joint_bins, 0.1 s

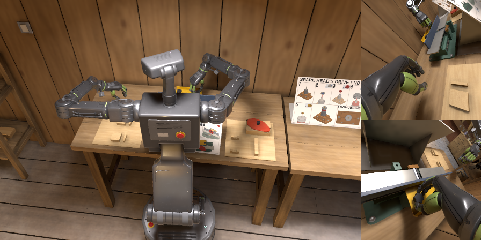R joints 87 31 -95 71 124 -81 -90, 491 -122 144, 3 -5 -100, -58 81 -6, 25, tips 15 27 124, 24 67 125, 7 67 125, -10 40 60, -21 40 55. L joints 74 91 -87 104 137 -48 -72, 401 351 168, 13 -23 -97, -48 84 -26, 24, tips 15 -27 124, 21 -66 126, 5 -66 125, -13 -67 121, -27 -68 110. Torso joints 469. Base. Camera -1079 -141 1501, 69 6 -72, 5 -100 -3

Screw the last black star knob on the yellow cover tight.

133 140 121 147 122 156 170 28 128 128 128 128 128 128 128 128 128 128 128 127 128 128 128 129 128 129 128 128 127 129 65 128 128 128 128 128 128 128 128 128 128 128 128 128 128 128 126 128 128 128
